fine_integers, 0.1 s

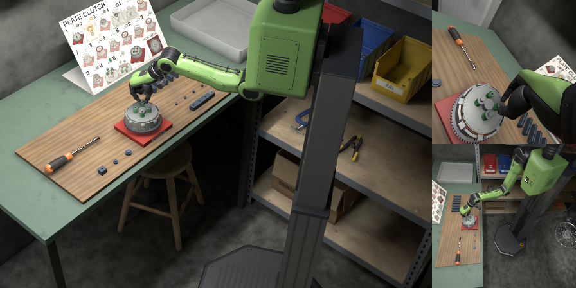R 526 -212 978, 0 -10 -99, 100 -1 0, 3, tips 13 34 124, 16 59 125, 7 44 76, -10 41 68. Base. Camera -66 1321 2317, 15 -71 -69, -97 -24 4
52602,-21201,97751,21794,21533,-1092,320,1318,3361,12437,1613,5935,12506,664,4426,7640,-1010,4134,6776,0,0,0

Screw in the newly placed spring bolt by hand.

52590,-21190,97543,21844,21502,-1123,1098,1619,2791,12437,1518,6555,12506,665,4431,7576,-1007,4135,6698,1,-1,1
